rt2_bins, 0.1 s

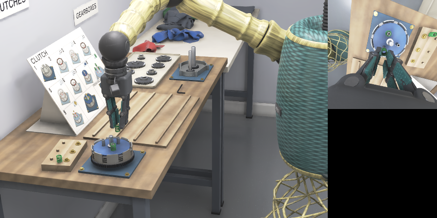R 731 137 128, 1 0 -100, 93 -36 1, 15. Base. Camera 714 1639 793, -7 -92 -39, -100 9 -3

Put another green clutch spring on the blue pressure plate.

0 128 128 126 128 128 128 255 128 128 128
